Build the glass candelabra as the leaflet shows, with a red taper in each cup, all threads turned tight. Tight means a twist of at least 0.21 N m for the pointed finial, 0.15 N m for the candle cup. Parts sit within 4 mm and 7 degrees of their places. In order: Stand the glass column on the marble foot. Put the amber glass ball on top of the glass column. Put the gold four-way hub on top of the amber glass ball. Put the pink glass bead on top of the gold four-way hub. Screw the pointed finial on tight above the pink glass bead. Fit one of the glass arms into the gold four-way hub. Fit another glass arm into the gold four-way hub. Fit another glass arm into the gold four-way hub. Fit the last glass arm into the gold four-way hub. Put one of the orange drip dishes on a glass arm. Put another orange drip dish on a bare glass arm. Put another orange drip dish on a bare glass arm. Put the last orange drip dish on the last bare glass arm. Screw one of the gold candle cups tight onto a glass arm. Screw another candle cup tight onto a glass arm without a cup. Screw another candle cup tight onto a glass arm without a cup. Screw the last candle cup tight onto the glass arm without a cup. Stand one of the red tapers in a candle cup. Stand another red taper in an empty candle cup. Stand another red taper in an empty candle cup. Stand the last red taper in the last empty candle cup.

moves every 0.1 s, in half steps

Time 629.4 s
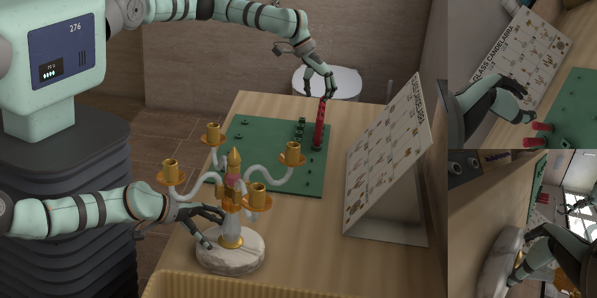C529 R499695509575559468544492589078t503494603i514587605m503584606e398651463 L567655614501600500413501550034t513484605i520437605m505437605e486609667

L528534555502478499500
L518538536502486499500
L508534516
L501526502500498500500
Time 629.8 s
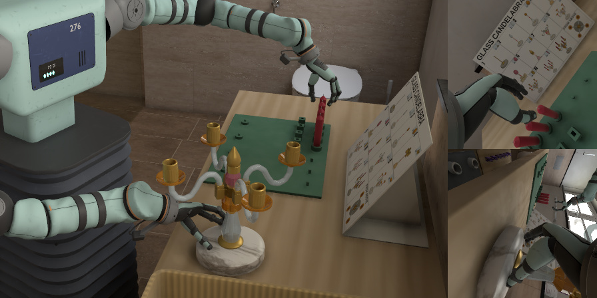C529 R499695509575558468544492589078t503494603i514587605m503584606e398651463 L572663624501600500408501540034t513484605i520437605m505437605e486613667

L498514496
hold
L499498498
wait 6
L499496498
hold
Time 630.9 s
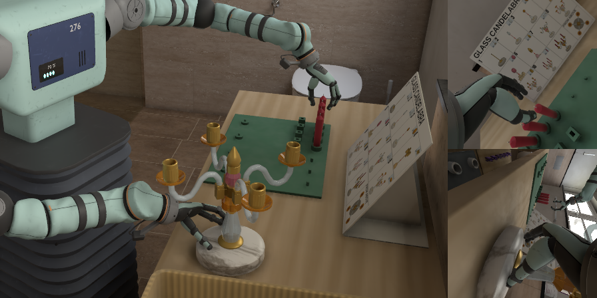C529 R499695509575558468544492589078t503494603i514587605m503584606e398651463 L572666623501600500408501539034t513484605i520437605m505437605e486615666

hold
L499510498
L499524498501500502500
L499536498
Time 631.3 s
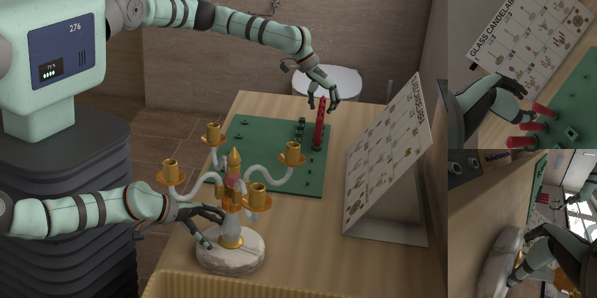C529 R499695509575558468544492589078t503494603i514587605m503584606e398651463 L572669623500600500408500540034t513484605i520437605m505437605e486616666

L499544498
L499544498
L499542498
L497536499
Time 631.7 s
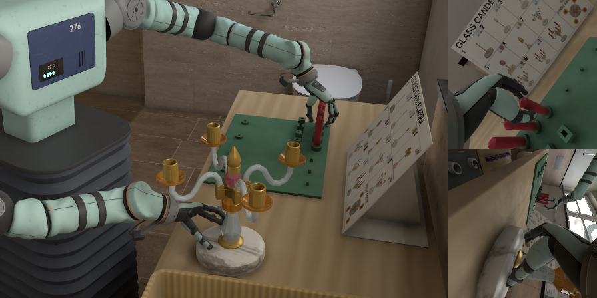C529 R499695509575558468544492589078t503494603i514587605m503584606e398651463 L572680623500600500408500540034t513484605i520437605m505437605e486623663

L499524498
L499512498
hold
hold
Lt500496500i500503500m500503500
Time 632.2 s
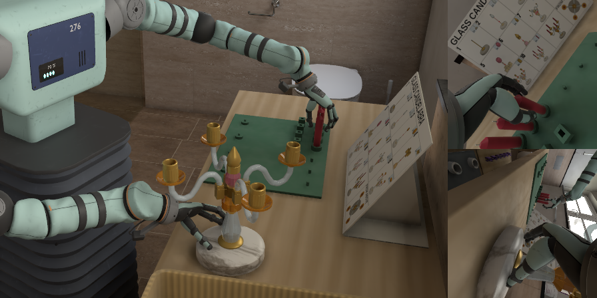C529 R499695509575558468544492589078t503494603i514587605m503584606e398651463 L572682623500600500408500539034t513484605i520437605m505437605e485625662

Lt500494500i500505500m500505500
Li500505500m500505500
Lt500495500i500505500m500505500
Lt500496500i500505500m500505500
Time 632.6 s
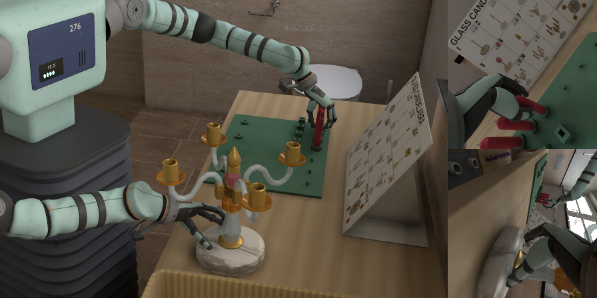C529 R499695509575558468544492589078t503494603i514587605m503584606e398651463 L572682623500600500408500540022t513478605i520443605m505443606e485625662

Lt500496500i500505500m500506500
Lt500496500i500505500m500506500
Lt500495500i500505500m500506500
Lt500500499i500506500m500500499
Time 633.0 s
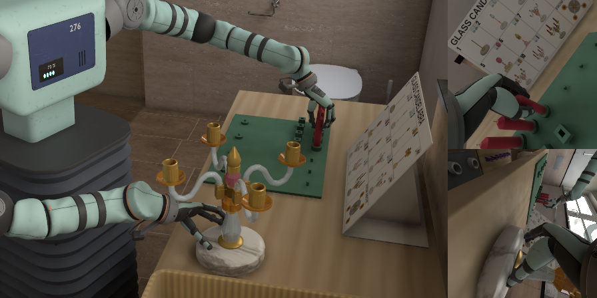C529 R499695509575558468544492589078t503494603i514587605m503584606e398651463 L572682623500600500408500539015t513476605i520449606m505448606e485625662

Lt500497499i500501500m500502499
Lt501491498i499503499m500504498
Lt501485496i499504498m500507498
Lt501487497
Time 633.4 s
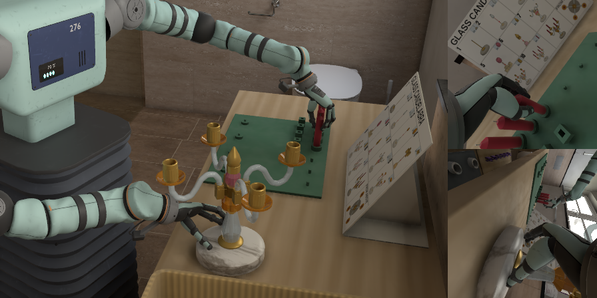C529 R499695509575558468544492589078t503494603i514587605m503584606e398651463 L572682623500600500408500539013t513474605i520449606m506449606e485625662

Li499505498
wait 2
L499490498
L499484498
L499482498
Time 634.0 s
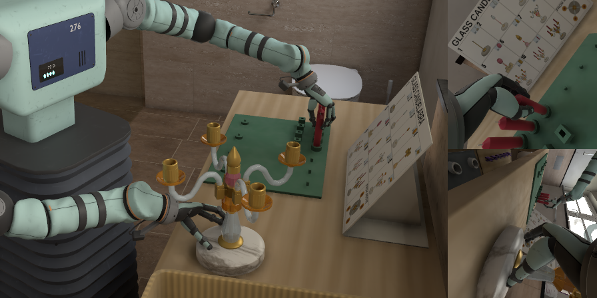C529 R499695509575558468544492589078t503494603i514587605m503584606e398651463 L572681623500600500408500540013t513474605i520449605m506449606e486624663

L499482498
L497480499
L497478499
L499468498
